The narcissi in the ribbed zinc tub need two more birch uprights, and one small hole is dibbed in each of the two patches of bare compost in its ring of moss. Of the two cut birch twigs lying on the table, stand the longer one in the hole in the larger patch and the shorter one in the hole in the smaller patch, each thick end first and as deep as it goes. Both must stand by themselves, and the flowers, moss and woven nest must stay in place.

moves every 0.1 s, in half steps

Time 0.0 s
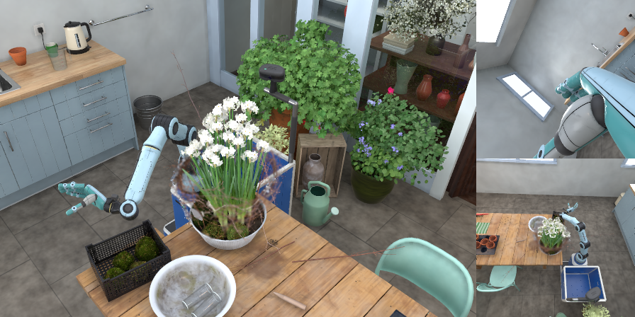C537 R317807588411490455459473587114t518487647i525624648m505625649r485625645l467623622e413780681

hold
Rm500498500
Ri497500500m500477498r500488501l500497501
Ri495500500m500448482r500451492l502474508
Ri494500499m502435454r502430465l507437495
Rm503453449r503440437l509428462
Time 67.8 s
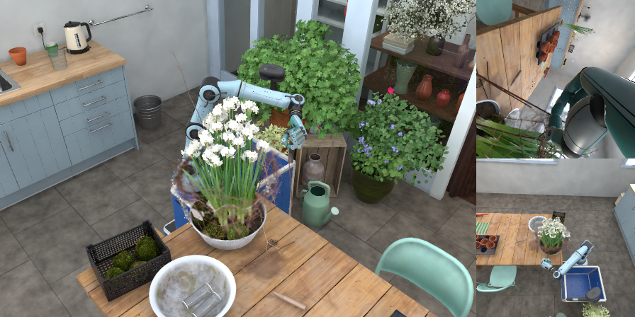C537 R557799666433536435570502428000t521546628i523561630m508553575r488551567l474550561e466762736

R529406508492486499500
R519432507494490499500
R510462503
hold
hold
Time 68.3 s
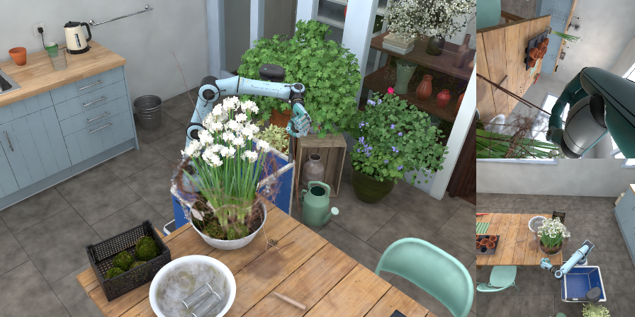C537 R562785667438534430575499433000t521546628i523561630m508553575r488551567l474550561e465761737

hold
hold
R503482507498498498500
R506460511499496496500
R509424522495492491500
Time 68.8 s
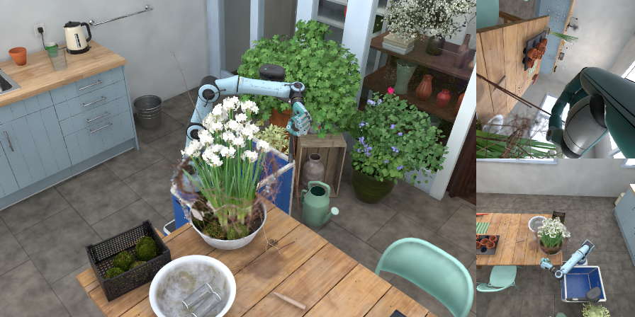C537 R562783668439534429575497434000t521546628i523561630m508553575r488551567l474550561e465761737

R510400526494488487500
R510382530492486485500
R510376530492486487500
R510374530492486489500
R506376529492486489500
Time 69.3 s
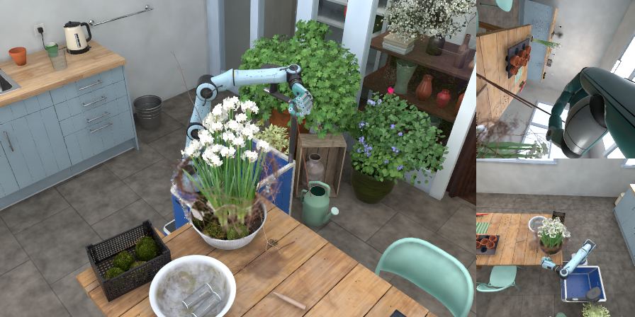C537 R565759673449536422580487442000t521546628i523561630m508553575r488551567l474550561e462760738

R502374527489484490500
R497374522487486490500
R492374515487486492500
R486372510487488494500
R481374505484488496500
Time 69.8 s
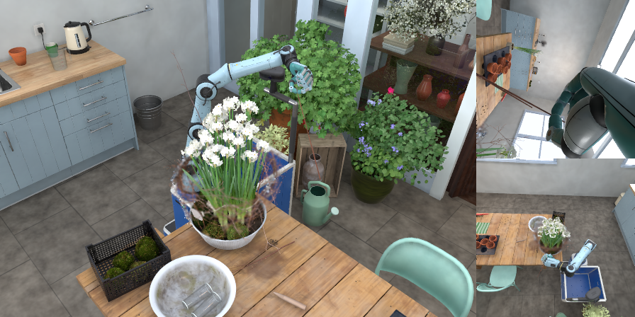C537 R565732677460533415585478451000t521546628i523561630m508553575r488551567l474550561e461760740

R476376498484490498500
R469378491482492499500
R464380484482494501500
R459384478479496503500
R453386475477496503500
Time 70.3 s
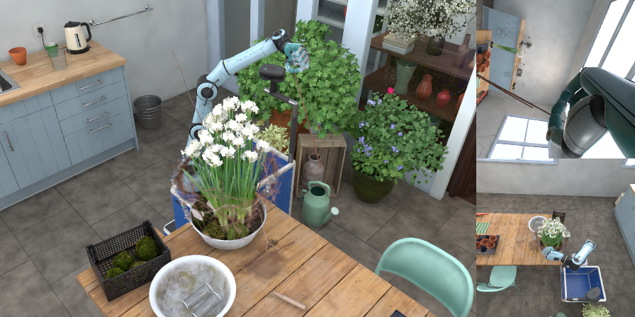C537 R558706675465523409587472459000t521546628i523561630m508553575r488551567l474550561e462760739

R450390472477498505500
R444392471477500507500
R440394469477504507500
R438396470477504507500
R434398470476506509500
